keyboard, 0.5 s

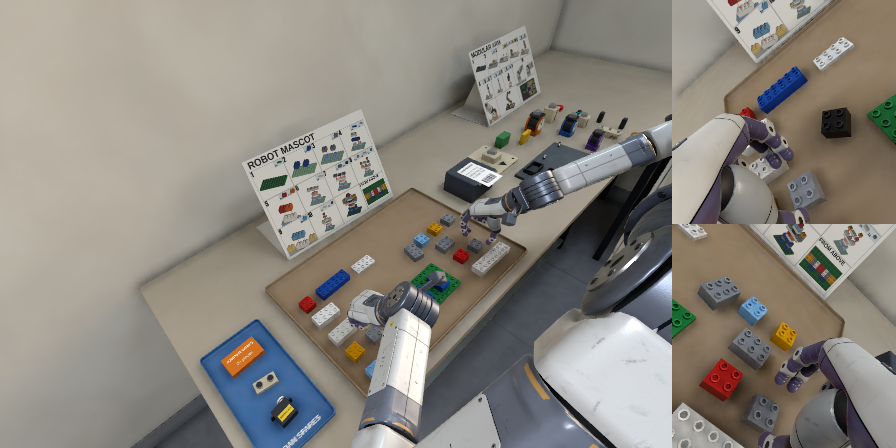R 330 729 708, 0 100 0, -72 0 69, 48, tips 15 15 124, 24 78 125, 6 78 125, -10 40 66, -22 39 60. L 28 728 446, 0 100 1, 66 1 -75, 48, tips 15 -15 125, 24 -78 126, 6 -78 126, -10 -40 66, -21 -39 59. Base. Camera 784, -5 68 73, 100 8 0

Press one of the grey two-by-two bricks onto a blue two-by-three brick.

R> a1 s1 L> a1 s1
